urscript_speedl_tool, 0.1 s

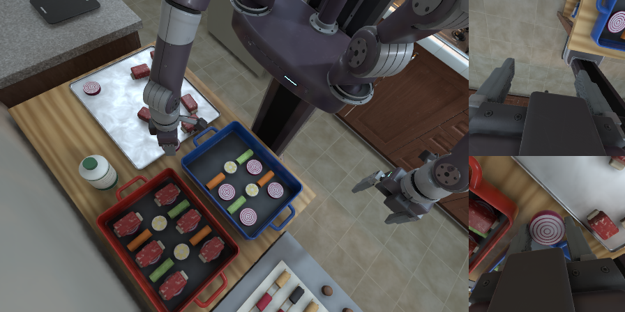R -90 668 339, 0 100 0, -11 -1 99, 52. L 439 543 148, 0 100 0, -69 0 72, 94. Base. Camera 774, 14 90 42, 99 -15 0

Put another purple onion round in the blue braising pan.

speedl(in_tool([-0.207, -0.085, 0.015, -0.02, 0.03, 0.69]), a=5) # right
rq_move(121) # right
speedl(in_tool([0.000, 0.000, 0.000, 0.00, 0.00, 0.00]), a=5) # left
rq_move(0) # left
set_base([0.000, 0.000, 0.00])
